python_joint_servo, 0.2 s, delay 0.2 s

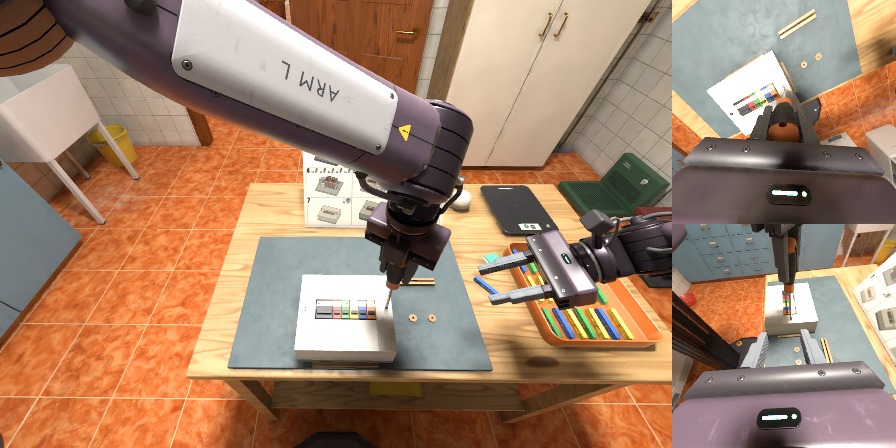R joints 121 95 -126 112 -60 51 -149, 380 -263 232, 1 86 -51, 100 -1 1, 46. L joints 140 -11 -125 98 -37 42 -8, 399 -103 240, 0 -1 -100, -55 -84 1, 33. Torso joints 751. Base. Camera 133 -3 651, 67 1 -74, 1 -100 0
right.servo_j([2.118, 1.655, -2.199, 1.963, -1.049, 0.882, -2.607])
right.gripper.move(0.046)
left.servo_j([2.445, -0.194, -2.176, 1.704, -0.638, 0.739, -0.148])
left.gripper.move(0.033)
torso.move(0.751)
base.move(0.000, 0.000, 0.000)

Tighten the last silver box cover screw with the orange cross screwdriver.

right.servo_j([2.118, 1.654, -2.200, 1.962, -1.047, 0.882, -2.606])
left.servo_j([2.439, -0.206, -2.186, 1.691, -0.639, 0.749, -1.035])
left.gripper.move(0.000)
